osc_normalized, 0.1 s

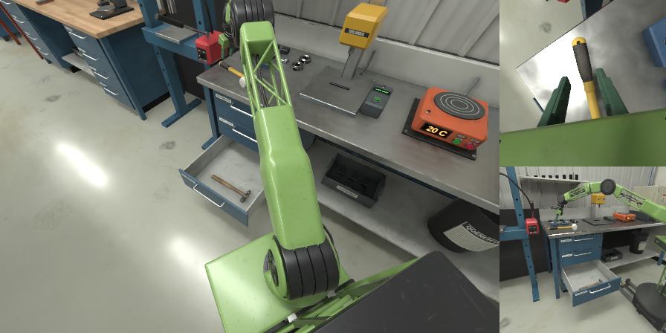R 1191 -247 674, 37 8 -93, 23 -97 1, 45. Base. Camera 7 163 1256, 54 -26 -80, -43 -90 0

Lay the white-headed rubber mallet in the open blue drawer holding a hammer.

[0.022, 0.003, -0.026, 0.000, 0.000, 0.000, 0.14, 0.000, 0.000, 0.000]
